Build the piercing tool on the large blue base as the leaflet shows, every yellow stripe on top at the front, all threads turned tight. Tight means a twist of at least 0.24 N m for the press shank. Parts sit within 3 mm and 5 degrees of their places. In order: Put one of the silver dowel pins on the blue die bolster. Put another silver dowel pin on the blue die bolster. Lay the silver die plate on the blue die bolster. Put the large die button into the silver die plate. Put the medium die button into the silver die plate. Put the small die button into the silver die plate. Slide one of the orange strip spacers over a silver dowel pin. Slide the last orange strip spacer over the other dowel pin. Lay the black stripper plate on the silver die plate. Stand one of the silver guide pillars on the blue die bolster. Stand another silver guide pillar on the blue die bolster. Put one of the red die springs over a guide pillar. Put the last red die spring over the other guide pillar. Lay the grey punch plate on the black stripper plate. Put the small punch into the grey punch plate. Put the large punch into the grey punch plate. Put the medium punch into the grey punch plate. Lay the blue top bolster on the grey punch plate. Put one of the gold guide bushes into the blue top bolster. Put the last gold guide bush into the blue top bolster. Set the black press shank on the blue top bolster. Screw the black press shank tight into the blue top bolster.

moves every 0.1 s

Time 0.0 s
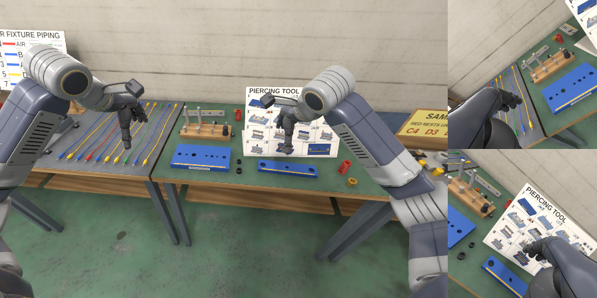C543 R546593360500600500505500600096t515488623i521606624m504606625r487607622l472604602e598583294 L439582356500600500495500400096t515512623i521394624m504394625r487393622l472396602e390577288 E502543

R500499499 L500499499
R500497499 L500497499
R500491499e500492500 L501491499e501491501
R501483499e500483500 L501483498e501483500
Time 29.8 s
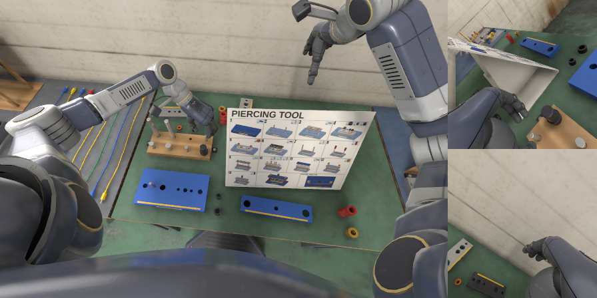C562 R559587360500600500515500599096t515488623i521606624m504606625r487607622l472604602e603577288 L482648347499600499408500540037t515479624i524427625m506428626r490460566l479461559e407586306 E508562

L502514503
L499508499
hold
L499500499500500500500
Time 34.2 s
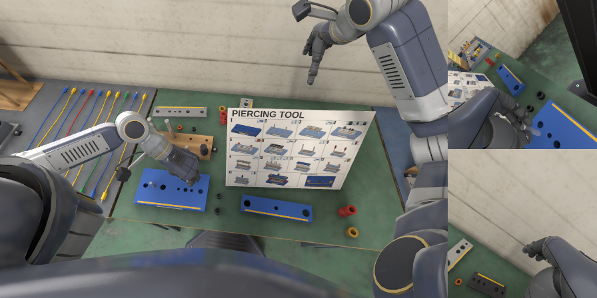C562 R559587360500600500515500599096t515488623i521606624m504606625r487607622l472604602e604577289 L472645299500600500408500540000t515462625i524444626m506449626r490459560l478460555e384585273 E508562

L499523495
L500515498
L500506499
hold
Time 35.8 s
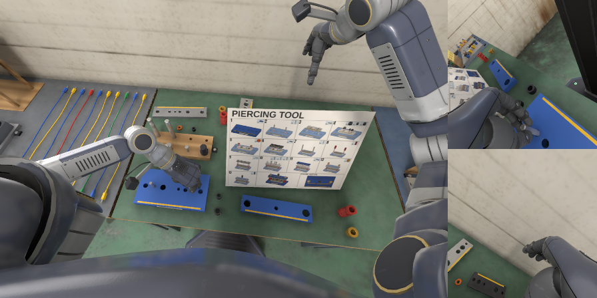C562 R559587360500600500515500599096t515488623i521606624m504606625r487607622l472604602e604577289 L471656298500600500408500540000t515462625i524444626m506449626r490459560l478460555e385589272 E508562

L500503499
L500507499
L500507499
L500505498
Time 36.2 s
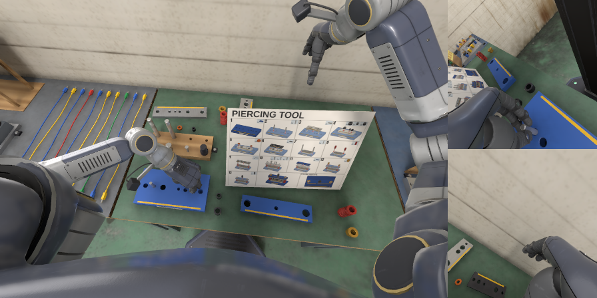C562 R559587360500600500515500599096t515488623i521606624m504606625r487607622l472604602e604577289 L471658298500600500408500540000t515462625i524444626m506449626r490459560l478460555e386590272 E508562

hold
L500501499
hold
hold
L500500499t500496499m501500500
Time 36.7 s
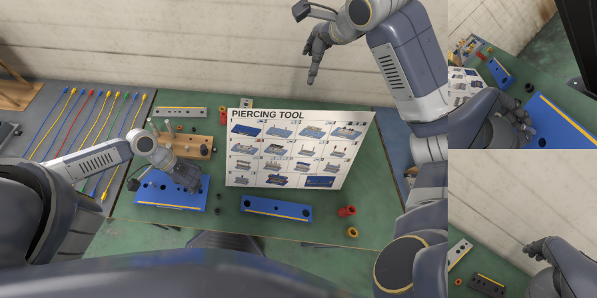C562 R559587360500600500515500599096t515488623i521606624m504606625r487607622l472604602e604577289 L471659298500600500408500540000t515462625i524444626m506450625r490459560l478460555e386591271 E508562

L500499499t500499500i500501500m501500500
L500498499t500501500i500499500m500499500
R501500498 L500497499t500502500i500498500m500498500
R504500494 L501491499t500503500i500497500m499496500
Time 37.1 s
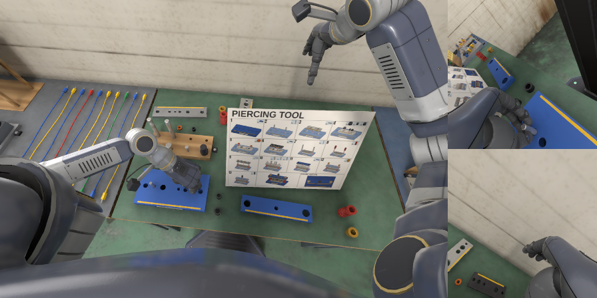C562 R559587360500600500515500599096t515488623i521606624m504606625r487607622l472604602e604577288 L471658298500600500408500540003t515463625i524443626m506449625r490459560l478460555e386590271 E508562

R508500488 L501482499t500505500i500496500m500495500
R515501479 L500470498t500510500i500490500m499486500r500500502l500500502
R523503470 L500462499t500507500i499493500m500488500r500501504l501501503
R530504461 L501471499r500501504
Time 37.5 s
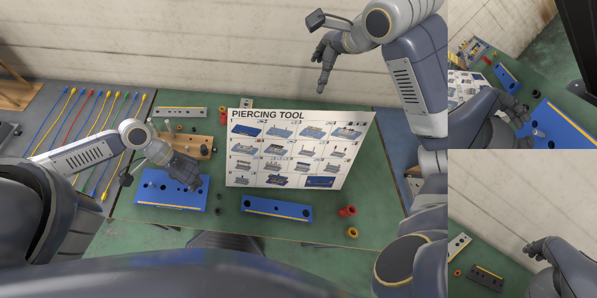C562 R565588352500600500515500599096t515488623i521606624m504606625r487607622l472604602e608581281 L471646298500600500408500540022t515472625i524434626m506436625r490459562l478460556e384586272 E508562

R534505456e520517459 L501486498r500500502l501501503
R536506454e518517454 L500496498500500499500r500500502l500500502e498496502
R535505455e513518453 Le499497501
R531504460e510513455
